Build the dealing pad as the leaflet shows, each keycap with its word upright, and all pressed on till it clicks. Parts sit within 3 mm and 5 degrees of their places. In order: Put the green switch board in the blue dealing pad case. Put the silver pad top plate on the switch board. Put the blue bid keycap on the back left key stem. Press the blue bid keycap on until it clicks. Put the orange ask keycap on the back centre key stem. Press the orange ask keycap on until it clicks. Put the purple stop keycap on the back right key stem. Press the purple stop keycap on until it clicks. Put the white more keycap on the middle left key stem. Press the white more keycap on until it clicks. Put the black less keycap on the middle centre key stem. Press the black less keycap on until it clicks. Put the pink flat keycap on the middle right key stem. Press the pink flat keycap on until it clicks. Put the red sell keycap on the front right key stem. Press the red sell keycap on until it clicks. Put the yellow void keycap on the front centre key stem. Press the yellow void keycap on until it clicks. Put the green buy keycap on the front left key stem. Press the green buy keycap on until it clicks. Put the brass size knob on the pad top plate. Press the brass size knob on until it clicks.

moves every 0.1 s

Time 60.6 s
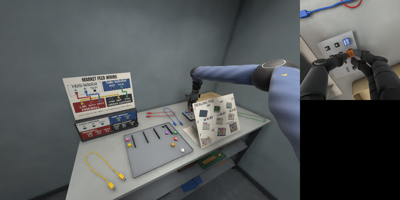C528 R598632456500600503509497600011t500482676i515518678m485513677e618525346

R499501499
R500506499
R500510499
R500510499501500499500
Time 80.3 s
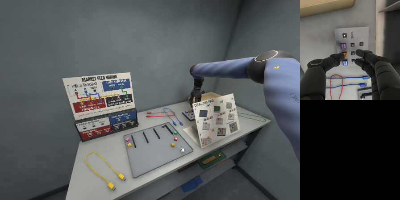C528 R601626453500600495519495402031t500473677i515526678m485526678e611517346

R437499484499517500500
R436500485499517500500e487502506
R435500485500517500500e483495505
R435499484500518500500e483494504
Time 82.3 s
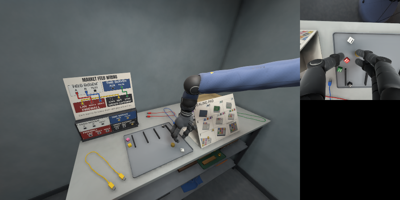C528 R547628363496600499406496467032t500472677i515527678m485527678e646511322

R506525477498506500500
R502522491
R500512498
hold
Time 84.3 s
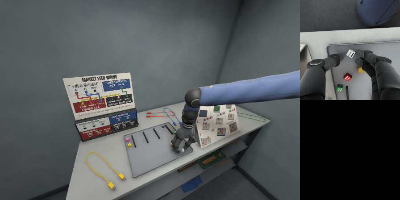C528 R549643358497600498404496472032t500472676i515527678m485527678e648521325

hold
R499501499500500500500t500504500i500494500m500495500
hold
Rt500504500i500494500m500495500
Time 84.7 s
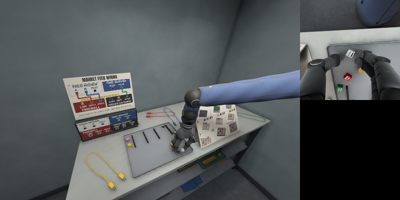C528 R549643358498600498404497472027t500474676i515523678m485524678e647520325

Rt500504500i500496500m500495500
Rt500501500i500498499m500499500
Rt500503499i500496498m500498499
Rt500504498m500498499
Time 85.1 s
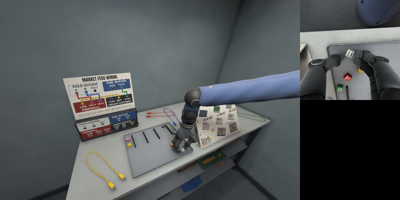C528 R549643358498600498404497472024t500475676i515521678m485520678e647520325

Rt500505499i500495499
Rt500505499i500496499
hold
hold
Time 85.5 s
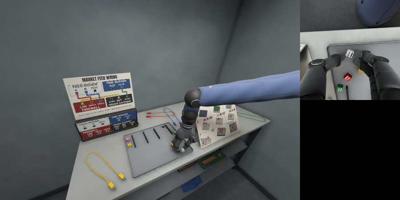C528 R549643358498600498404497472022t500476676i515521678m485519677e647520325

R498487500m500499500e502493495
R496473503500498500500e501484493
R490461515500493500500e493478497
R483461528500488500500t500502499e481472504
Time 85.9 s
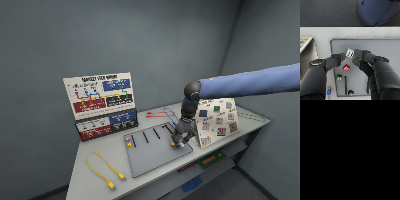C528 R547632362497600498406497466021t500476676i515521678m485518677e646514324

R476472542500482500500t500503499e464465513
R473487550500478499500i500495499e456474522
R471496555500477499500t500504499e454488527
R472499555500477500500e456497527
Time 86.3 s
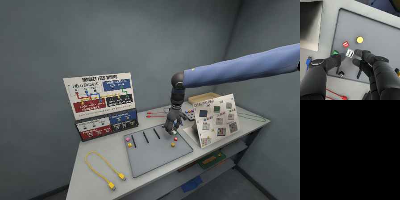C528 R536627383499600497421497439021t500476676i515521679m485518677e629503332

R473499555501476500500i500494498e456498525
R476498555502474500500t500504499m500499500e455499524
R481498557501472500500e459506523
R489498559501469500500
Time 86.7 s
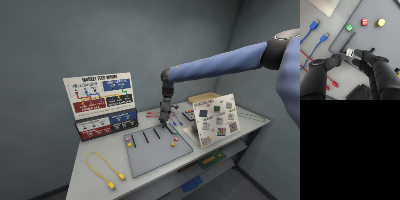C528 R528626407499600496450496414017t500478676i515518677m485517677e610502342

R503500556502467500500
R517499552502466500500t500502500m500499500
R533499545502467500500t500499501i500503501m500502501
R544499538502468500500t500500501i500501501m500500501
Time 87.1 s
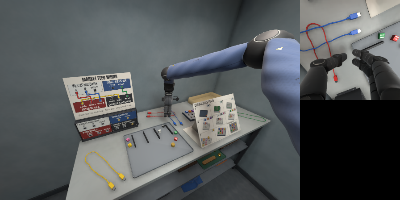C528 R537626428500600497496497400015t500480676i515517677m485518678e599502345

R552499528502470499500t500499501i500503501m500502500e510505499
R557499521501473499500i500502501m500501500e520511498
R546500513501481499500e519510498
R523500505501491500500
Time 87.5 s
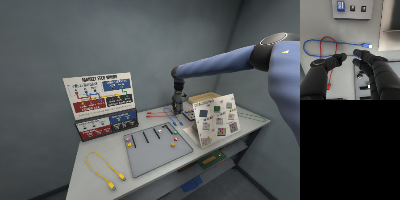C528 R556627436501600498529498404017t500479676i515519678m485518678e605505344

R503498500
hold
R499498499500500500500
R500500499
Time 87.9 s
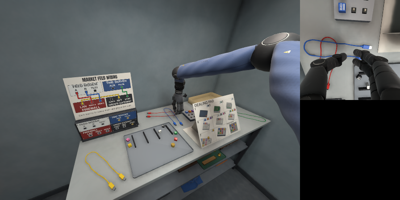C528 R557627436501600498530498405017t500479676i515519678m485519678e606504344

hold
hold
hold
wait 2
R493494491500499500500t500497500i500503500m500503500
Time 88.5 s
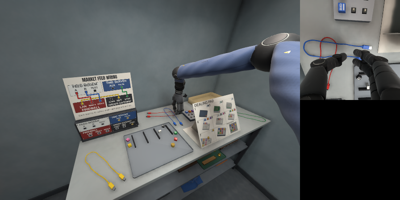C528 R557627436501600498530498405017t500479676i515519678m485519678e606505344

R486490481499499500500t500489500i500511500m500512500
R477492468498498499500t500484500i500516500m500517500
R470498459497496499500m500514500
R465501454497496499500
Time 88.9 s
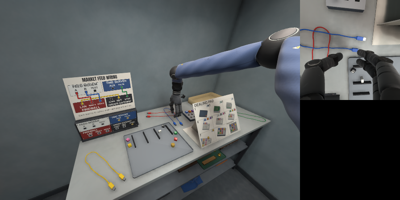C528 R548625424502600496533496406044t500466677i515532678m485533678e608501342

R466500454496496499500e497495499
R466501453496496500500e495495500
R465501453496496500500
R466502453496496500500
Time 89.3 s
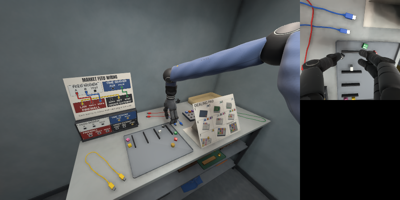C528 R535626405503600493538492408050t500463676i515535678m485536678e607498340

R466502454496496499500
R470505459496497499500
R475509467496497500500
R485513480e493509507
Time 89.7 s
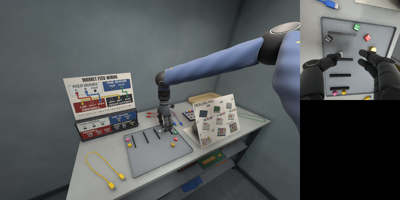C528 R523628388505599488542488410050t500463676i515535678m485536678e604499342

R493514491
R497509497
R498503498500500500500
hold
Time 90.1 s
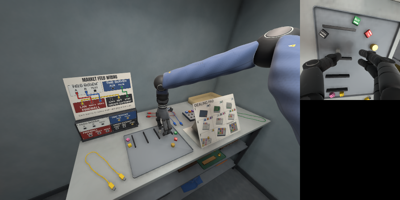C528 R521633386504599487543487411050t500463676i515535678m485536678e603501343

R499498499
hold
hold
hold
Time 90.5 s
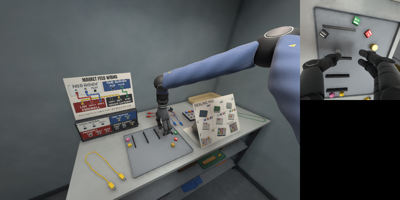C528 R521633386504599487543487411050t500463676i515535678m485536678e603501343

R499504499
R499508499
R499509499
R499507499
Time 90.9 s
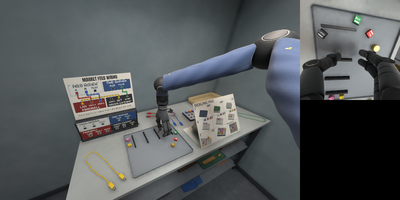C528 R521635386504599487543486411050t500463676i515535678m485536678e603503344

R500504498
R501501496
R502500493
R503501491
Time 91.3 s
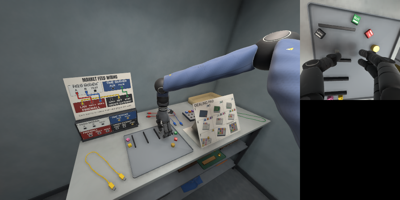C528 R522636385504599488543487411049t500464676i515535678m485536678e604503344

R503502491
R503503492t500499501
R502502494t500498501
R501499496t500497501
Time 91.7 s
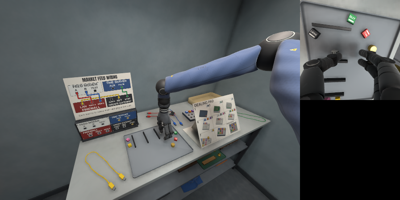C528 R523638382504599488543487411048t500465676i515535678m485536678e606504344

R499492498
R498484500
R497476502
R497472503t500501500e496485494
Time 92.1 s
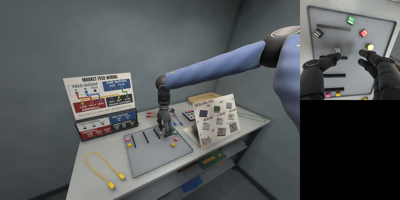C528 R523631382504599487543487411051t500462677i515535678m485536678e607501342

R497476503e495486495
R498483502
R499492501
hold
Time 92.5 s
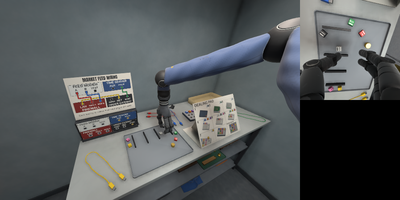C528 R523625383504599487543487411050t500463677i515535678m485536678e606496340

R499499499
hold
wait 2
R498502501501490500500t500505500i500495500m500496500
R497505503502479501500t500512500i500488500m500488500
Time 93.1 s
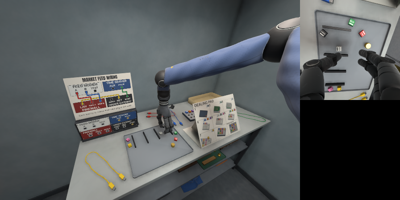C528 R522626384505599488547487413048t500464677i515534678m485535678e605496340

R496507504502471501500i500489500
R496507504502467501500t500503499i500497499m500498500e489493500
R495508505503465502500t500503500i500497500m500498500e490493499
R496508505503465503500t500503500i500498500m500499500
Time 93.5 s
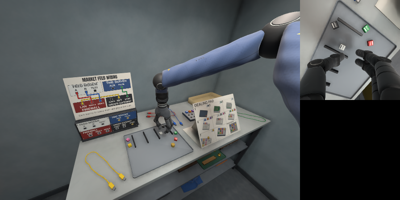C528 R521629386507600494581491443031t500473676i515526678m485527678e600493340

R497508505502465503500t500507499i500495499m500495499
R496508505502465503500t500501500i500499500m500499500
R495508505501465503500m500498500e499498500
R496508505501465503500e499498500
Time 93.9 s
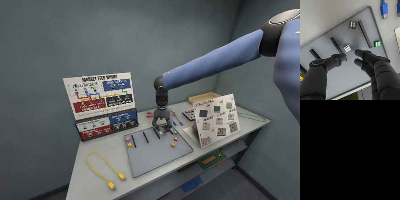C528 R520632388505600499598495483024t500477676i515523678m485524678e599491340

R496508506500465504500
R497508505500467504500t500499500
R497506504500472503500
R498504503500479502500e504507503
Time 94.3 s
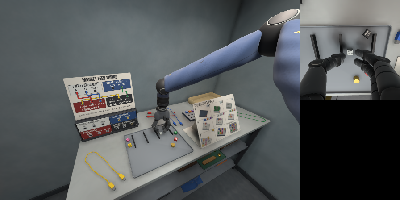C528 R519637391500600500593501536025t500475677i515523678m485523678e598492340

R498502501500488501500e505509503
hold
hold
hold
